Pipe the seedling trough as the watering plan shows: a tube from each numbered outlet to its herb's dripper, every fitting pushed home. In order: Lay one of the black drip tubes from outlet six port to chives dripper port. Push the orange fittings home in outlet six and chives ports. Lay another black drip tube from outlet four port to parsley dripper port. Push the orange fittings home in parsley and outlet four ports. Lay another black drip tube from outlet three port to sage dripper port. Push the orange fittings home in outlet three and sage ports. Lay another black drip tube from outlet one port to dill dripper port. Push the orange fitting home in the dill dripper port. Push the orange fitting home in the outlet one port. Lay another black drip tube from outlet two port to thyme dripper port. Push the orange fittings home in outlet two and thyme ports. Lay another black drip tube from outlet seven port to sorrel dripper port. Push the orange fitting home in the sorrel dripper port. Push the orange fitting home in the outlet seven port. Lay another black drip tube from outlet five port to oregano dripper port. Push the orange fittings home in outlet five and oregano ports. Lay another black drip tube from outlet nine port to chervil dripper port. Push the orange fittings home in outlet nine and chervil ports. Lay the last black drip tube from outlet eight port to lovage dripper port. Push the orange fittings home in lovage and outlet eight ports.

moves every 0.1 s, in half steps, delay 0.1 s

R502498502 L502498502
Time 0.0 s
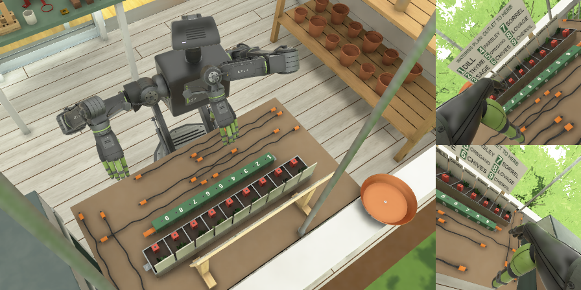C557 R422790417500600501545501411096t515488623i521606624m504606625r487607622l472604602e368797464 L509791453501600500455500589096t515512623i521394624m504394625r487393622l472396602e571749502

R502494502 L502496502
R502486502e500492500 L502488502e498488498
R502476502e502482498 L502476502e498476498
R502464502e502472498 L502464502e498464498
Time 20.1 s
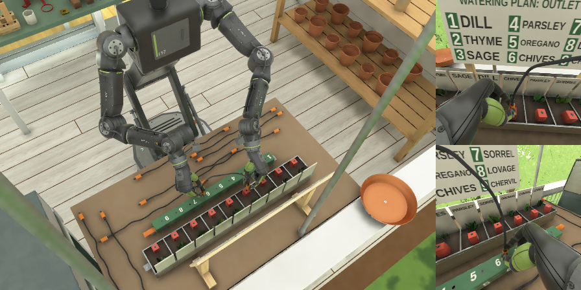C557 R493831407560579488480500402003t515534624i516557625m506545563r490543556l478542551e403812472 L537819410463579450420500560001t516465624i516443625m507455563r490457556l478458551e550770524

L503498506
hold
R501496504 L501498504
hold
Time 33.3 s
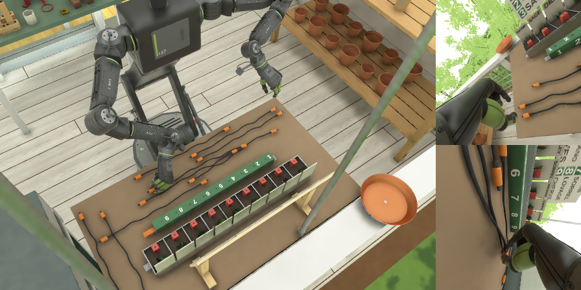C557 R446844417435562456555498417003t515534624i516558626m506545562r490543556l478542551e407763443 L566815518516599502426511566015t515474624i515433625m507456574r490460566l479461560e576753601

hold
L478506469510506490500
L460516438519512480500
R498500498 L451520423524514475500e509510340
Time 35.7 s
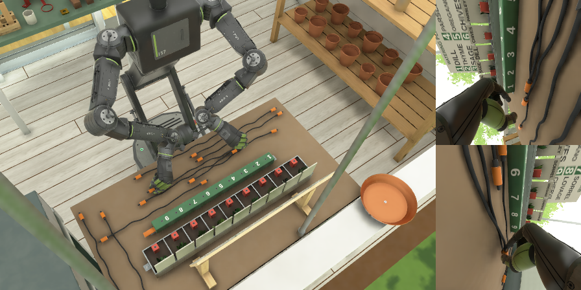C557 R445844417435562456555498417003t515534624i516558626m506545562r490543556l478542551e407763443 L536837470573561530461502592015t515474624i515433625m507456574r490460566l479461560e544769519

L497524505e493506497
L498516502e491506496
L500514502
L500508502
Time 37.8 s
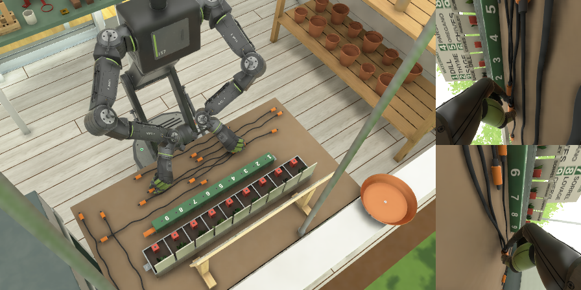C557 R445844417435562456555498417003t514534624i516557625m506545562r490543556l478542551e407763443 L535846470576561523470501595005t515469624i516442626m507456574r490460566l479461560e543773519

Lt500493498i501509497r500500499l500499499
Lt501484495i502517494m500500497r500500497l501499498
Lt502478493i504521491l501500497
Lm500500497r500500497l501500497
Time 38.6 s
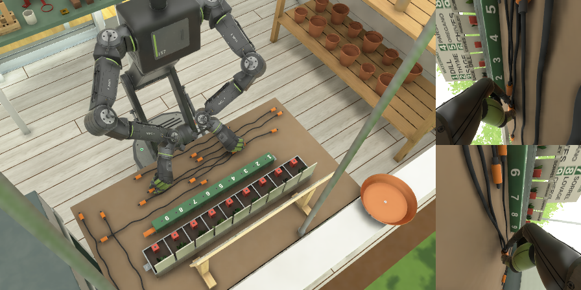C557 R445844417435562456555498417003t514534624i516557625m506545562r490543556l478542551e407763443 L535846470576561523470501595002t515467624i516445626m507456568r490460561l479461555e543773519

Lm500500497r500500497l500499498
hold
hold
R503484506508500488500e469494499 L498486500494500513500t503475490i505525488m500500497r499499498l500499498
R507472507516500477500e439490501 L495472497489500528500t503473490i505526488
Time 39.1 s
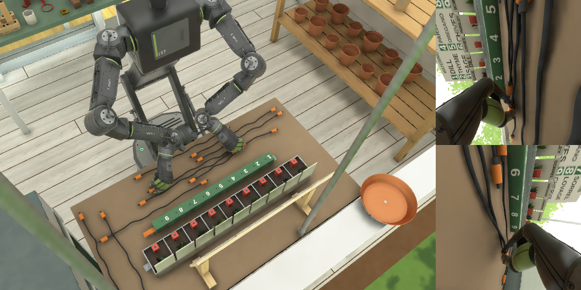C557 R446844417436563456555498417003t514534624i516557625m506545562r490543556l478542551e407763443 L535846470575562523470501595002t514467624i516445626m507456565r491460558l479460553e543773519

R509470506519500472500e436488504 L491470496488500535500i505526487m500499498
R512476508519500470500e448486505 L489476494488500535500r500498499l500499499
R514480510519500470500e452486507 L489482494488498535500
R514482510521500470500e450482507 L490482492488500535500
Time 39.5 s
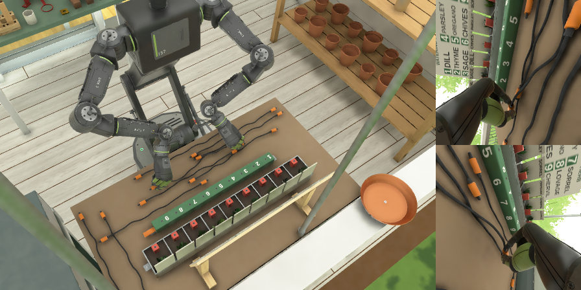C557 R449839419454583468555499416003t514534624i516557625m506545562r490543556l478542551e392759444 L532841468554583516469502595002t513467624i517445626m507455563r490458556l478458551e554767527

R514482508519500468500 L491480494488500535500
R514480508519500468500 L491478494488498535500
R517478505517504468500 L492472489487496531500
R521476502513510469500 L491468485485492527500e518488521
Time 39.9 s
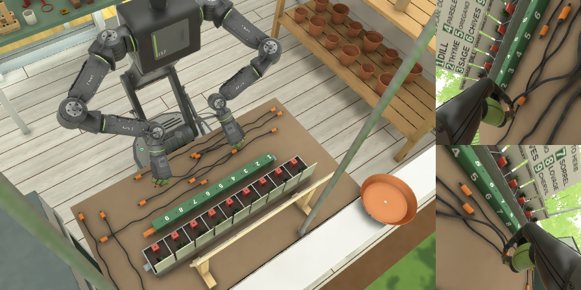C557 R452836420472594480554498416003t514534624i516557625m506545562r490543556l478542551e384757445 L529837466533594510468502595002t512467624i517446626m507455563r490457556l478458551e559766532

R526474499509516470500 L494462481483486528500e516490519
R530472495507520470500 L496456478482484526500
R527474493505522473500t502511497 L498456480484484523500t507473489
R528472495505522473500 L498452478482484524500
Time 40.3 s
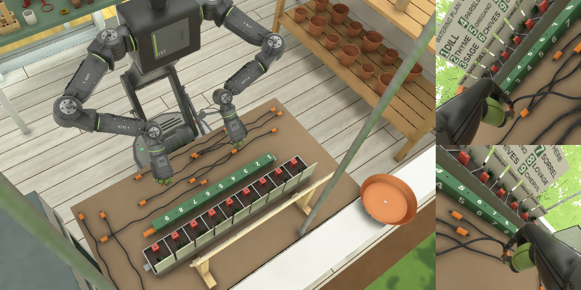C557 R460830419494599489540492408003t514534624i516557625m506545562r490543556l478542551e380757447 L527828460511599499456506590002t512467624i517446626m507455563r490457556l478458551e564764538

R530472495507520470500 L496454478482482524500
R529472493507520470500 L498456480482482524500
R529474493505520471500 L498456478482484524500
R531476494505520471500 L498458476482484524500e505496507
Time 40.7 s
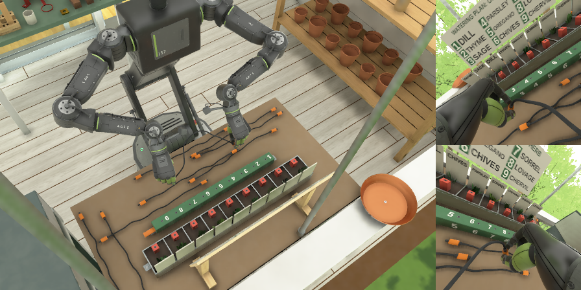C557 R467825417515599493522490403003t515534624i516557625m506545562r490543556l478542551e380758447 L525818454494599486444509582002t513467624i517446626m507455563r490457556l478458551e565765540

R531480494505522471500 L502462475482484524500
R533484494505522473500 L506468468484484523500
R537488493505520473500e521510494 L515478448484482523500
R543490488505520471500e525510493 L523482425482484524500
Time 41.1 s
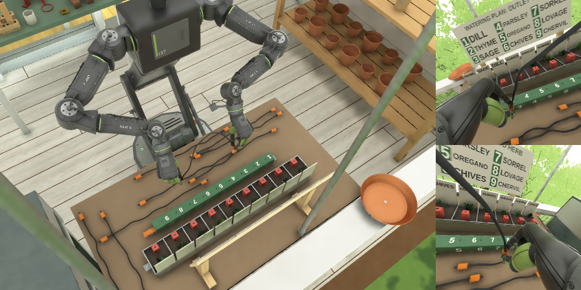C557 R475821415535593493504491400003t515534624i516557625m506545562r490543556l478542551e383760446 L526811445479594472432507573002t513467624i517446626m507455563r490457556l478458551e565766540

R545496488505520473500 L530492411482484522500
R545502488506518475500 L534500408484484521500
R545504488505518473500 L534504408484484521500e461520456
R543508488504518475500 L532506411483486519500e457516453
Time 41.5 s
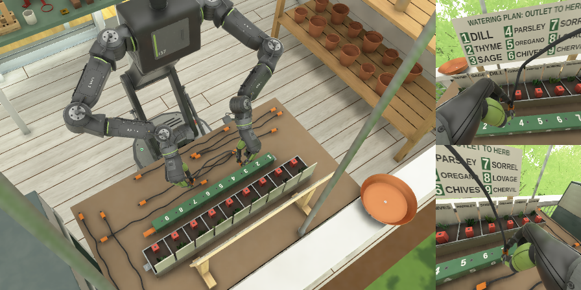C557 R485822412550586491490496401003t515534624i516557625m506545562r490543556l478542551e387763445 L531811426468586460424503565002t513467624i517446626m507455563r490457556l478458551e560769535

R535518490503514481500 L528516430486490515500e460514459
R528528489502510487500 L522530451491492508500e462518468
R518536489 L515538473494496503500
R511536492 L510538486498498500500
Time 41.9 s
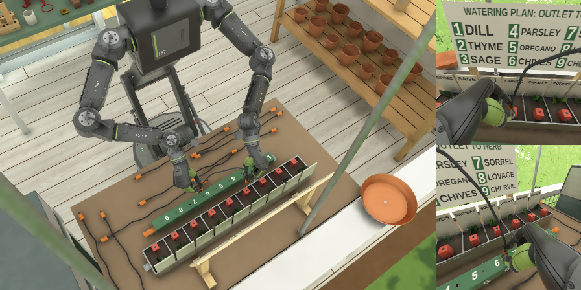C557 R493828408560579488480500402003t515534624i516557625m506545562r490543556l478542551e395770445 L537816411463579451420500560002t513467624i517446626m507455563r490457556l478458551e551773526

R504522497500500498500 L505524495
R500506500 L500506502
L499498504
hold
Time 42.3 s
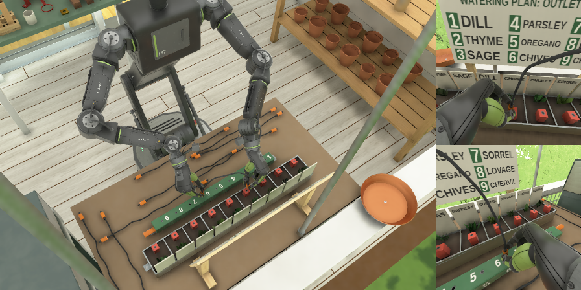C557 R493831408561578488480500402003t515534624i516557625m506545562r490543556l478542551e396772446 L537820410464579450419500559002t513467624i517446626m507455563r490457556l478458551e549775525

hold
hold
hold
R503500504496500503500 L501494504t507472489
R505504505494500501500 L500492502i505526487
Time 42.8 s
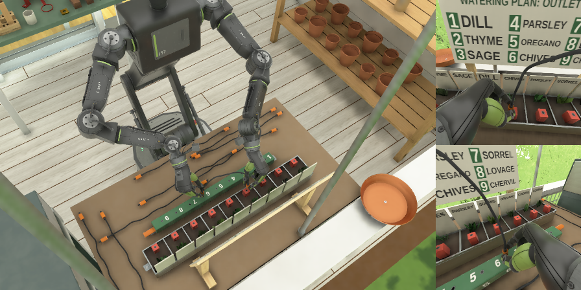C557 R493831408560579487480499402003t515534624i516557625m506545562r490543556l478542551e396772446 L537820410464579450419500559002t513467624i517446626m507455563r490457556l478458551e549775525

R505506507494500501500 L500492498498500502500
R505506505494500501500 L497496494499500504500
R503504504 L497498494499500506500
R501504504 L497498494499500506500
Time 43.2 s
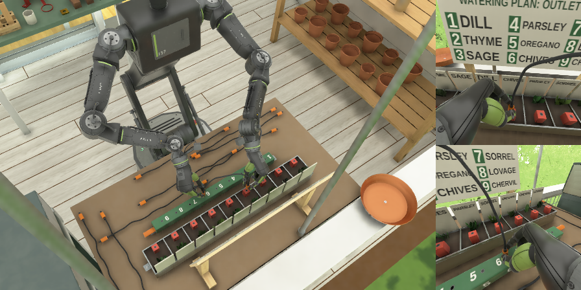C557 R494833408560579484480496402003t515534624i516557625m506545562r490543556l478542551e397774446 L537819408461577450419498559002t515468625i516446626m507455563r490457556l478458551e548775524

R500504502 L500500498
R500504502 L500502502
L499504504
L499504504
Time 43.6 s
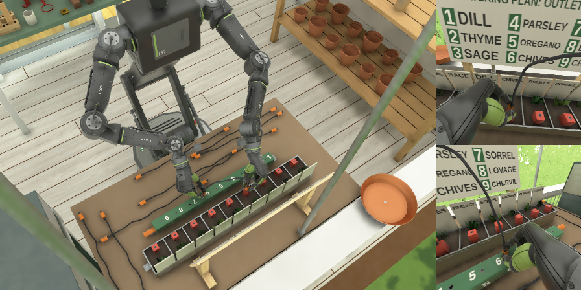C557 R494834408560578484480495402003t515533624i516557625m506545562r490543556l478542551e398775446 L536820408460577450419497559002t515468625i516446626m507455563r490457556l478458551e547775523

Rt501514495i502487495
Rt502517494i503484494m500500501 L500500502
Rt502520493i503482493 Lt504471488
Rt502522492i503479491
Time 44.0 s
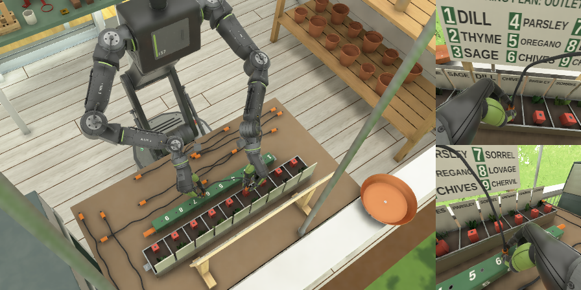C557 R494834408560579484480496402002t516534624i517557625m506545563r490543556l478542551e398775446 L537820407460577450419497559002t515468625i516446626m507455563r490457556l478458551e547775523

Rt502524490i503477489
Rt502522491
Rt503523490
Rt504524490i502476488
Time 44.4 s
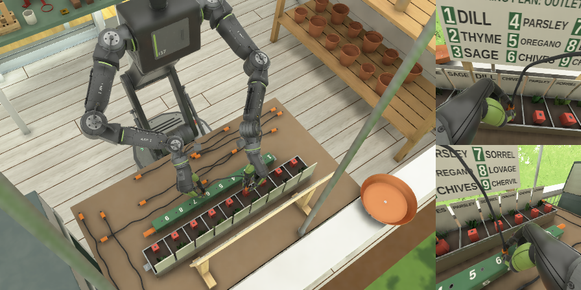C557 R494834408560579485480496402001t515535624i518557625m506545563r490543556l478542551e398775446 L537820408460577450419497559002t515467625i516445626m507455563r490457556l478458551e547775523

hold
hold
hold
hold
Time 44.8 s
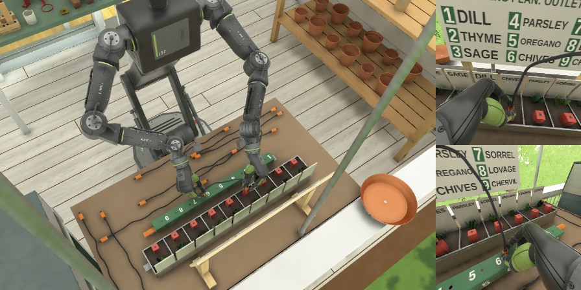C557 R494834408560579484480496402002t516534624i516556625m506545563r490543556l478542551e398775446 L537820407460577450419497559002t515467625i516445626m507455563r490457556l478458551e547775523

Rt503524491i504478490 Lt503471488i505527487
Rt502516494i503485494m500500499l500500499
Rt501513496i502488496
Rt501511497i501490497
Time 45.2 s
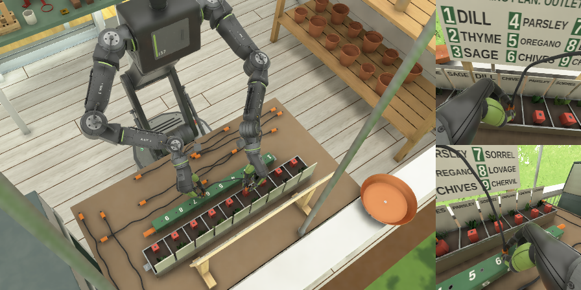C557 R494834408560579484480496402002t516534624i517557625m506545562r490543555l478542550e398775446 L536820408460577450419497559002t514467624i517445626m507455563r490457556l478458551e547775523

Ri501489496
Rt501513496i501486495
Rt501516494i502483493m500500501l501500501
R501502504t502520493i503481492 L501502504
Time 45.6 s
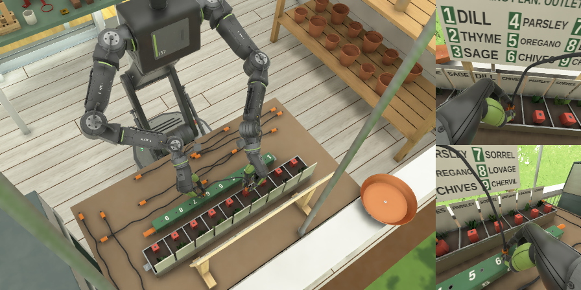C557 R494834408560579484480495402002t516534624i516557625m506545562r490543555l478542550e398775446 L536820408460577450419497559002t514467624i517445626m507455563r490457556l478458551e547775523

R501506504t502522491i504478490 L499504504
R501506504t503525490i505476489 L499506504
Ri505476488
Rt502524490 L500504502
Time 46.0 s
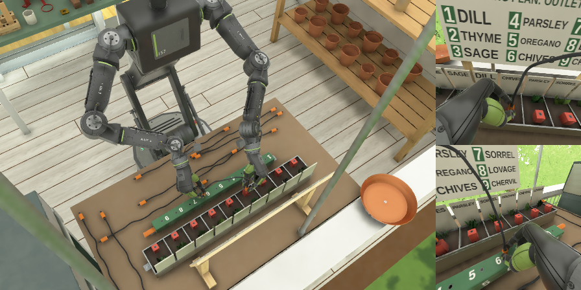C557 R494834408560578484480495402001t516535624i516557625m506545563r490543556l478542551e398775446 L536821408460577450419497559002t514467624i517445626m507455563r490457556l478458551e547776523

hold
hold
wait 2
R501506504 L501506504
R501510504e508498499 L501508504
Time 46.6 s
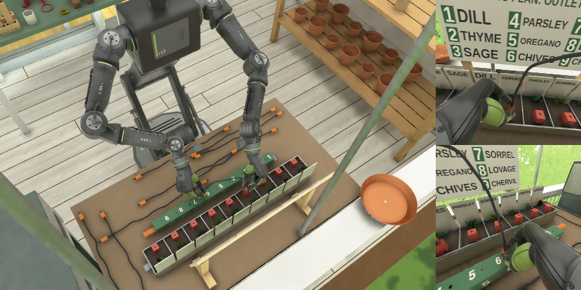C557 R494835408560578484480495402001t516535624i516557625m507545563r490543556l478542551e398775446 L536821408460577450419497559002t514467624i517445626m507455563r490457556l478458551e547776523

R499512504 L501512504
R501512504 L501514504
R501512504
hold
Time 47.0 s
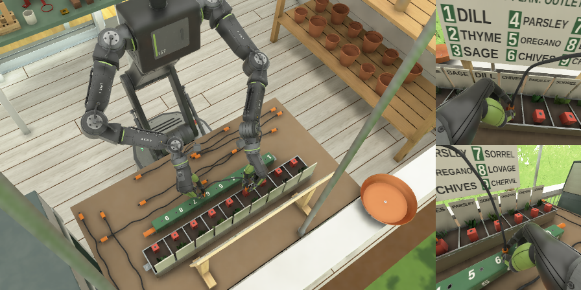C557 R494835408560578484480495402001t517535624i516557625m507545563r490543556l478542551e398775446 L536821408460576449419497559002t514467624i517445626m507455563r490457556l478458551e546776523

hold
R501504504t500513496i502487496 L501504504t502486495i502515494
R500498502500500500500t499500500i500499500 L501498504500500500500t499500500i500501500
R500498502t500498500i500502500 L500498502t500502500i500498500
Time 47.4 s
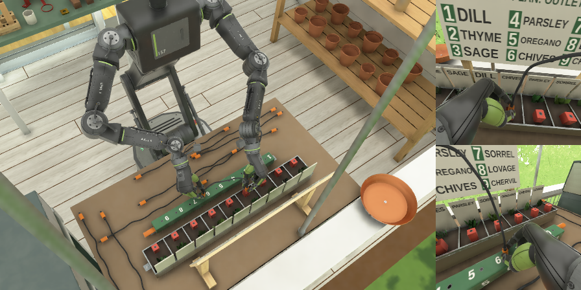C557 R494835408560578484480495402002t517535624i516558625m507545563r490543556l478542551e398775446 L536821408460577449419497559003t514468624i517445626m507455563r490457556l478458551e547776524

R501498504500500502500t500496500i500504500 L498498502502500498500t500503500i499496500
R503494504504500511500t500494500i500507500m500500502r500499502l500499501 L497494505510500490500t501508500i499488499m500501503r500501502l500501501
R504490501510500523500t499494500i499508499m500499506r500496504l501497503 L497490505519500482500i498488499m500500504r500503503l501503503
R504488501513500528500t499497500i499505500m500499504r500499505l501498505 L499488504525500479500t501502500i499492499m500501507r500502506l500501504
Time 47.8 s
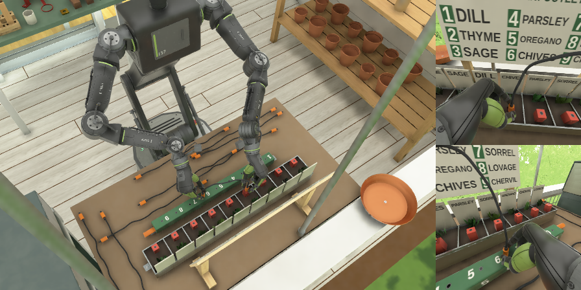C557 R494835408557581485480496402008t516531624i516562625m507545563r490543556l478541551e399774446 L536822408463579452419498559009t514472625i516440626m507455564r490458556l478458551e546775523

R505490503511500526500i499502500m500497505r500499503l500499503 L499490504523500480500i499498500m500500503r500501504l500501503
R505492503507500517500m500499504r500500506l500500502 L498492502514500485500t501497500i500501500m500502505r500500503l501501506
Ri500499500m500499504r500499505l500501503 L499496504505500495500i500502500m500501504r500500502
Lr500500502
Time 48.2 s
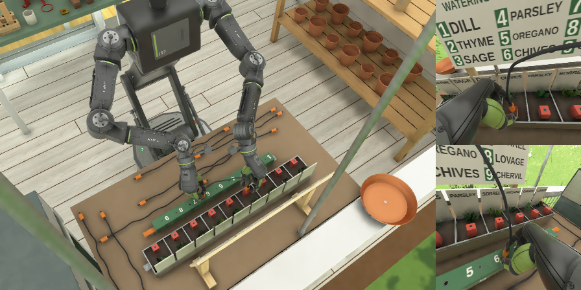C557 R494834408542591492481501402013t516527624i515567625m507542570r490541563l478539556e405769444 L536821408475590465419500559014t515473625i515432625m507457570r490460562l479461557e541770517

Rm500500502r500500502l500500503 Lm499500502r500500502
Lm499499502r500500502
Rm500501502l501500501 Lr500500502
R500496500504500499500t499504500i500495500l501500501 L502496502505500505500t500494500i500504500r500500502
R500496498512500498500 L506496499513500516500
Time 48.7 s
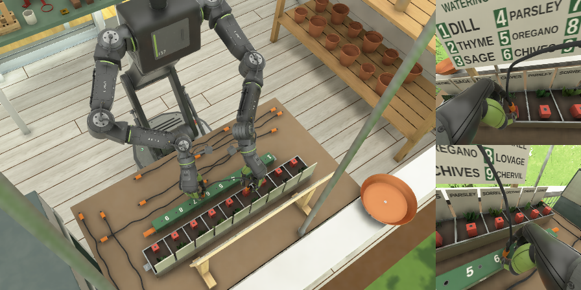C557 R495834408542591493481501402012t516528624i515566625m507543573r490540566l478539559e405769444 L536821409474590466419499559013t515473625i515434625m506456574r490460565l479461559e540770517

R500496498514500497500i500495500 L506496499511500518500i500504500
Rt500503500i501495500 L500498502506500511500t500495500i500505500
Rt500503500i500495500 Lt500495500i500505500
Ri500495500 Lt500495500i500505500
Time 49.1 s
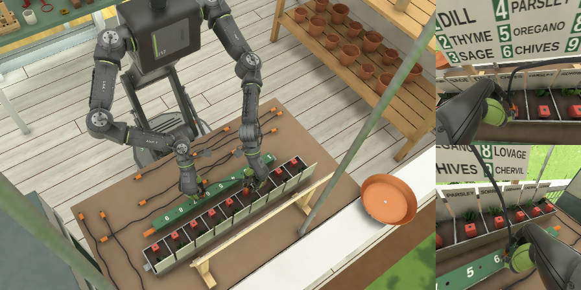C557 R494834408543590499481508402006t515532624i515561625m507543574r490540566l479539560e405769444 L537820408466590472420487559005t515467625i516438625m506456574r490460566l479461559e537768514

Rt500503501i500499500 Lt500493498i501507498
Rt502513496i503485494m500500499r500500499l500500499 Lt502477491i504522491m500500497r500499498l500499498
Rt504528488i506472486m500500497r500500497l500500497 Lt504464481i507534481r500500497l500500497
Rt505538478i508462476 Lt505461477i508537477m500500497l501500497
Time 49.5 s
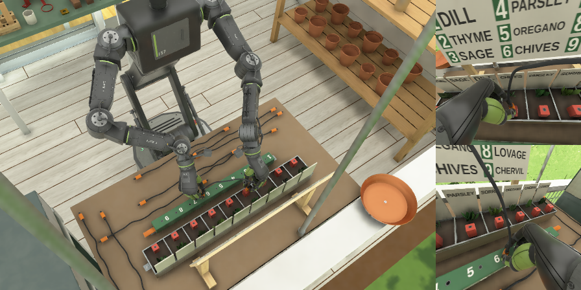C557 R494834408543590499481508402002t515534624i516557625m507543573r490540566l479539559e405769444 L537820408465590472420487559000t515464625i516441625m506456573r490459565l479461558e537768514

Rt505537479i508464477m500500497r500500497 Lt505461478i508538477m500500497r500500497l501499497
R501498504t505538480i508462477m500500497r500500497l501501498 L499498504t505464481i508536480m500500497r500500497l501499498
R499502504t506537480m500500497l501501498 L499500504t504471487i506529486m500500497l500500498
R499504504m500500497r500500497l501501498 L499504504t503479492i504522491m500500497r500500497l500500498
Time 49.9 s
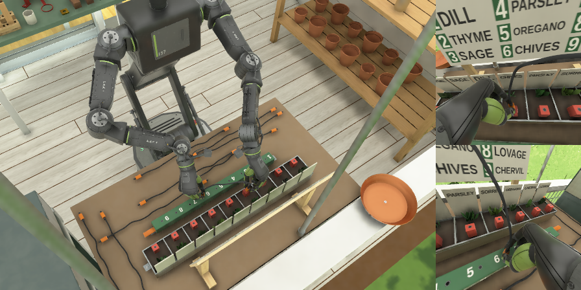C557 R494834408543590499481508402000t515535623i516557625m507544569r490540562l479540556e405769444 L537820408466590472420487558000t515463624i516442625m506456569r490460561l479460555e537768514

R501506504496500501500m500500497r500500497l500500498 L497506507495500495500t502482493i503519492m500500497l500500498
R503508508488500502500e512504500 L494508509489500482500t503477491i505523490m500500497r500499497l500499498e521506514
R502510510487500504500m500500497r500501497l500500498 L492510510489500482500t503473488i505527487m500500497l500499498e519506513
L493508507494500491500t503470486i506531485m500500497e507502507
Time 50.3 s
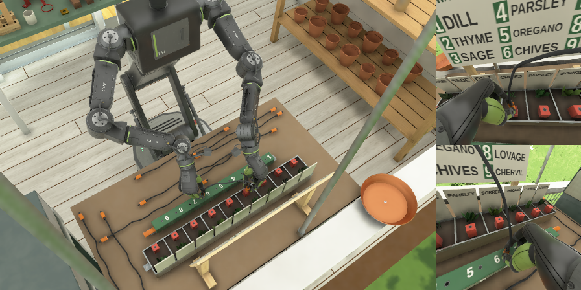C557 R495834408543590495481504402000t515536623i516557625m507544566r490540559l479540554e405769444 L536821408471590468419495559000t515463624i516441625m506455566r490460558l479460553e539769516

L497508505t504466483i507534482m500500497r499499499l500499499e498504500
Rt506536481i508461476m500501498r500501499l500501499 Lt505463480i508537478r499499499
Lt505461478i508538476
Li508538477r500499499
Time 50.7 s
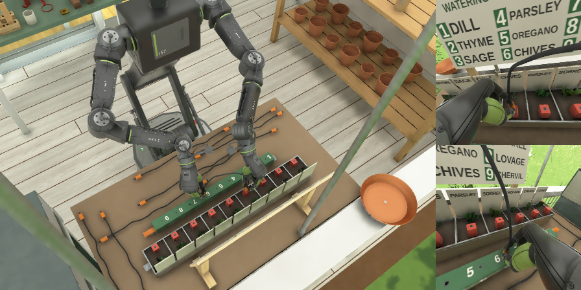C557 R495834408542590492480500402000t515536623i516557625m507544564r490542557l478541552e406769444 L536821409475590465419500559000t515463624i516442625m506455563r490458557l478459551e541769517

Rr499501499l500501499
hold
R501510504498500502500 L498508502
R501514508491500504500 L498512502
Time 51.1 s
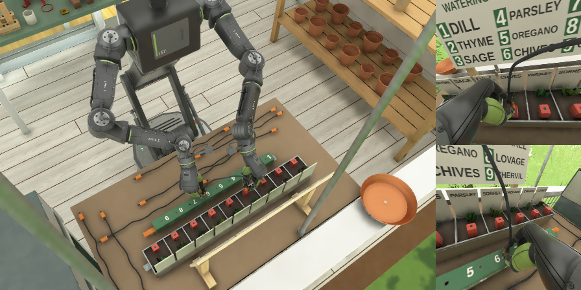C557 R495834408542590492480500402000t515536623i516557625m507545563r490542556l478542551e406769444 L536821409475590465419500559000t515462624i516442625m506455563r490458556l478459551e541769517

R502518510485500505500 L499516504
R499518508489500504500 L499516504
R499516504
hold
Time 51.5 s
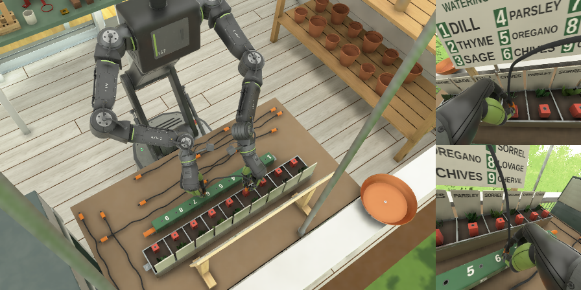C557 R495835409541590484481491402000t515536623i516557625m507545563r490542556l478542551e408771444 L536821409475590465419501559000t515462624i516441625m506455563r490458556l478459551e540769517

hold
Lt505463479r500499499
hold
hold
